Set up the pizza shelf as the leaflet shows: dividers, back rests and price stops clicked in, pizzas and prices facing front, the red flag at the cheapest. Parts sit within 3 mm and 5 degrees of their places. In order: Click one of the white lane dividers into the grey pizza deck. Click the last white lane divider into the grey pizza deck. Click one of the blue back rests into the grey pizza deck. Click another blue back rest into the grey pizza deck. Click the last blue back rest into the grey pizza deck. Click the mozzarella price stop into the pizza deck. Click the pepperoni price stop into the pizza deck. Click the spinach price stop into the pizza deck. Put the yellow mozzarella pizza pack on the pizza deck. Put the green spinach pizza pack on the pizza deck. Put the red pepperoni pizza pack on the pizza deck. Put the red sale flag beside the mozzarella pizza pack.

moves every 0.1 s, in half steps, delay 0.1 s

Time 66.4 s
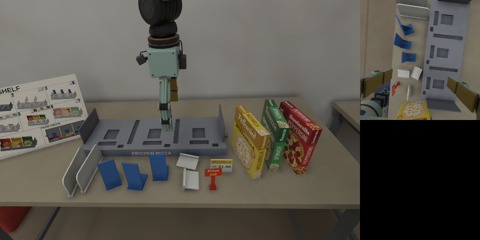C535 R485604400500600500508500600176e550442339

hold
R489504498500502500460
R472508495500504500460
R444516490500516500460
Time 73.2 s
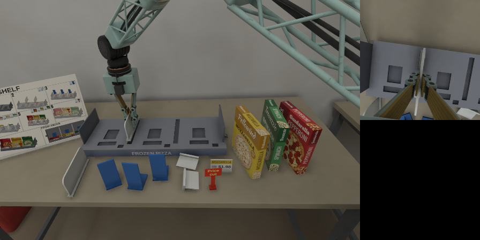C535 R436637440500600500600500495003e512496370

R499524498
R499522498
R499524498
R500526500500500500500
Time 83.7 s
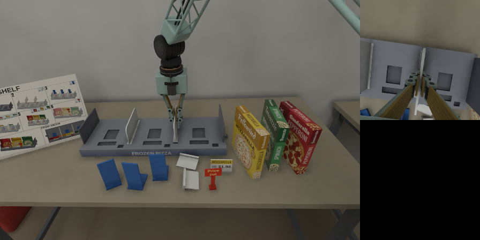C535 R486641437500600500600500495003e538472373

R500524500
R500522500
R500530500
hold
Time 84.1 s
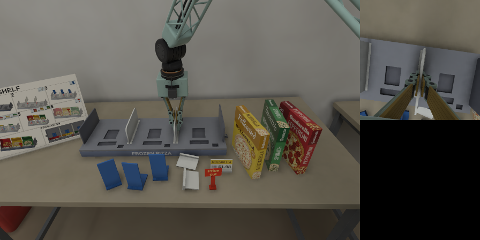C535 R486642437499600500600501495003e538473374

hold
R500520500
R500510500
R500502500
R500496500
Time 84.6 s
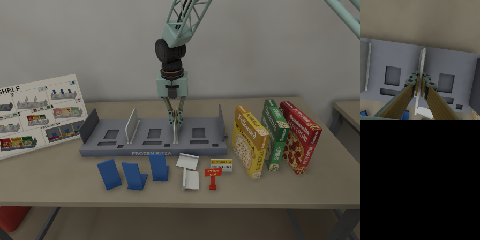C535 R486642437499600500600501495003e538473373

R500494500
hold
hold
R500494500500500500522
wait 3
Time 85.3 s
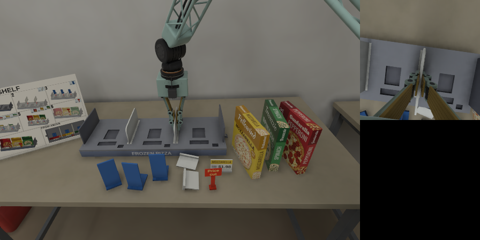C535 R486642437499600500600501495017e538472373

hold
hold
R500494500
R500482500
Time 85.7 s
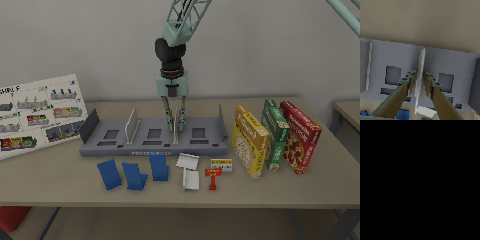C535 R486642437499600500600501495028e538472373

R499458498
R499432496
R496412488
R494402477
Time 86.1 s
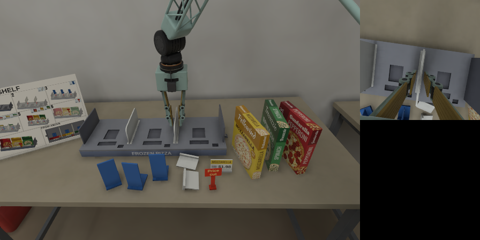C535 R486633437499600500600501495028e541468370

R489408459499498498500
R484420438
R477442421
R473464404499498498500
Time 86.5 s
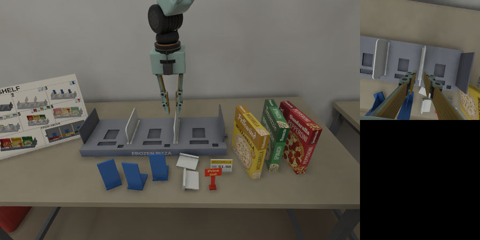C535 R484614429499600501600501496028e545456358

R471486398
R472500396496498498500
R470506397
R469510395497498499500
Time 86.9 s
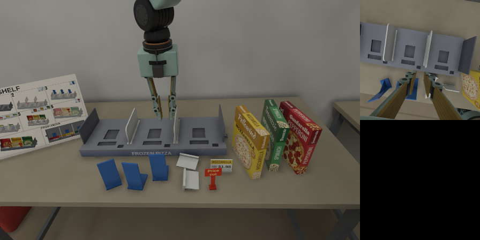C535 R477609405500600501600500497028e542447342

R472516403
R478526418
R485534443
R492534471
